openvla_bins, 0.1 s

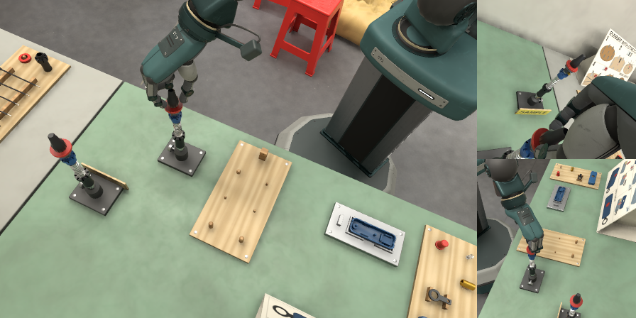R -115 -105 605, -7 46 89, -91 33 -24, 11, tips 17 29 125, 15 66 125, 7 44 70. Camera 718, 7 -46 -89

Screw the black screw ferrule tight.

128 128 128 128 128 128 25 124 130 128 132 126 128 128 128 128
